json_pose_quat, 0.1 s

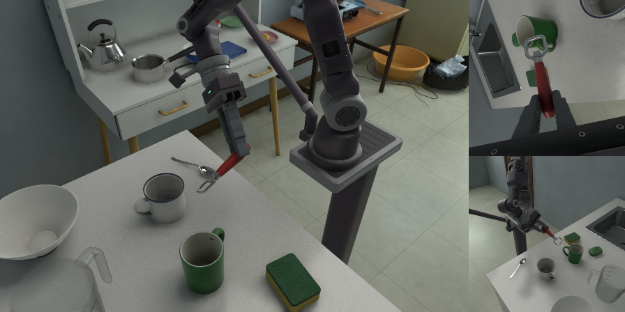R 354 -51 177, 18 68 -71, -14 -70 -70, 22. Camera 722 407 669, -46 -60 -65, -78 62 -1
{"arm": {"position": [0.354, -0.051, 0.177], "rotation": [0.377, -0.919, 0.098, -0.057], "gripper": 0.022}}

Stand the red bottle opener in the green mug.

{"arm": {"position": [0.360, -0.049, 0.190], "rotation": [0.404, -0.896, 0.180, -0.041], "gripper": 0.000}}
